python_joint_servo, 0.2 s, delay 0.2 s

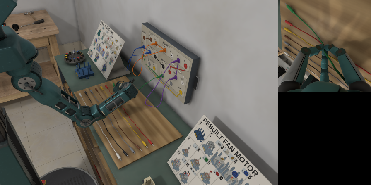R joints 9 27 95 70 -108 119, 504 90 894, 0 41 -91, -7 -91 -41, 0, tips 0 -10 154, 6 4 155, -5 3 155. Torso joints 624. Base. Camera 121 -834 1766, 38 67 -63, 88 -48 2
arm.servo_j([0.162, 0.463, 1.656, 1.227, -1.891, 2.074])
arm.gripper.move(0.000)
arm.move_thumb(0.000, -0.010, 0.154)
arm.move_index(0.006, 0.004, 0.155)
arm.move_middle(-0.005, 0.003, 0.155)
torso.move(0.624)
base.move(0.000, 0.000, 0.000)

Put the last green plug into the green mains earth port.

arm.servo_j([0.162, 0.464, 1.655, 1.227, -1.890, 2.074])
arm.gripper.move(0.057)
arm.move_thumb(0.000, -0.037, 0.152)
arm.move_index(0.032, 0.018, 0.152)
arm.move_middle(-0.033, 0.019, 0.152)
